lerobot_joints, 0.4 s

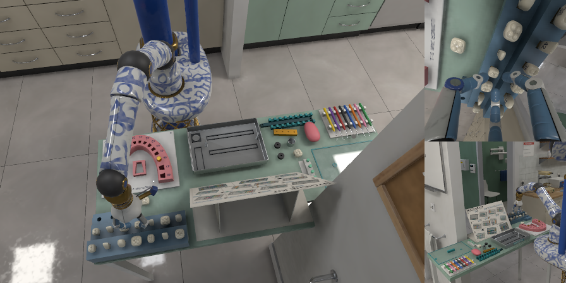R joints 15 46 -4 65 5 62 -10, 650 -177 99, 13 -1 -99, 98 -17 13, 29, tips 0 -22 146, 20 11 147, -19 11 146. Torso joints 541. Base. Camera 934 15 1030, -48 11 -87, 21 98 0
{"j1.pos": 15.3, "j2.pos": 46.2, "j3.pos": -3.9, "j4.pos": 64.6, "j5.pos": 5.2, "j6.pos": 61.9, "j7.pos": -10.3, "grip.pos": 21, "thumb_x.pos": 0.0, "thumb_y.pos": -22.4, "thumb_z.pos": 146.4, "index_x.pos": 20.1, "index_y.pos": 11.3, "index_z.pos": 146.7, "middle_x.pos": -19.5, "middle_y.pos": 11.5, "middle_z.pos": 146.3, "t1.pos": 540.9, "forward.pos": 0.0, "left.pos": 0.0, "turn_left.pos": 0.0}

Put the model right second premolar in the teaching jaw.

{"j1.pos": 15.5, "j2.pos": 46.4, "j3.pos": -3.7, "j4.pos": 65.4, "j5.pos": 5.4, "j6.pos": 60.6, "j7.pos": -11.0, "grip.pos": 21, "thumb_x.pos": 0.0, "thumb_y.pos": -22.5, "thumb_z.pos": 146.3, "index_x.pos": 19.4, "index_y.pos": 10.6, "index_z.pos": 146.7, "middle_x.pos": -19.4, "middle_y.pos": 11.4, "middle_z.pos": 146.3, "t1.pos": 540.9, "forward.pos": 0.0, "left.pos": 0.0, "turn_left.pos": 0.0}
